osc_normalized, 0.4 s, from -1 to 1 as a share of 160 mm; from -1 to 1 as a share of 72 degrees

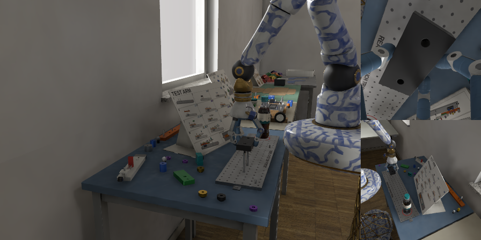R 361 131 113, -3 -1 -100, 100 0 -3, 47, tips 0 -44 147, 19 17 143, -18 17 143. Base. Camera 163 1164 445, 38 -90 -24, -92 -39 -2

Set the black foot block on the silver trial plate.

[0.000, 0.000, -0.179, 0.000, 0.000, 0.000, 0.55, 0.000, 0.000, 0.000, 0.000, 0.000, 0.000, 0.000, 0.000, 0.000, 0.000, 0.000, 0.000]
